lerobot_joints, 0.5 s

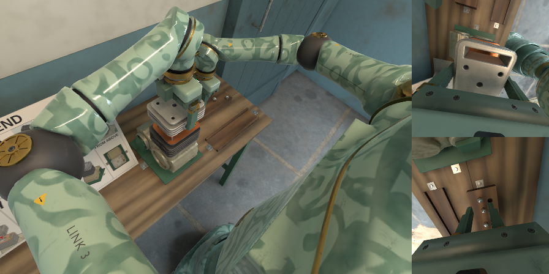R joints 73 37 -84 80 -135 94 -75, 531 -233 845, 0 0 -100, 100 1 0, 34. L joints 88 5 -81 87 -139 120 -50, 444 -41 1008, -1 -1 -100, -100 1 1, 100. Torso joints 342. Base. Camera 177 209 1457, 30 -47 -83, -69 -71 15
{"right_j1.pos": 73.4, "right_j2.pos": 36.9, "right_j3.pos": -84.3, "right_j4.pos": 79.8, "right_j5.pos": -135.3, "right_j6.pos": 94.1, "right_j7.pos": -74.9, "right_grip.pos": 31, "left_j1.pos": 88.4, "left_j2.pos": 4.9, "left_j3.pos": -80.9, "left_j4.pos": 87.4, "left_j5.pos": -139.1, "left_j6.pos": 120.0, "left_j7.pos": -50.1, "left_grip.pos": 91, "t1.pos": 342.4, "forward.pos": 0.0, "left.pos": 0.0, "turn_left.pos": 0.0}

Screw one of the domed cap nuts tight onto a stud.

{"right_j1.pos": 69.0, "right_j2.pos": 34.4, "right_j3.pos": -84.4, "right_j4.pos": 74.3, "right_j5.pos": -135.6, "right_j6.pos": 88.4, "right_j7.pos": -74.7, "right_grip.pos": 31, "left_j1.pos": 84.7, "left_j2.pos": 5.1, "left_j3.pos": -82.7, "left_j4.pos": 87.0, "left_j5.pos": -140.6, "left_j6.pos": 116.3, "left_j7.pos": -48.7, "left_grip.pos": 82, "t1.pos": 342.6, "forward.pos": 0.0, "left.pos": 0.0, "turn_left.pos": 0.0}
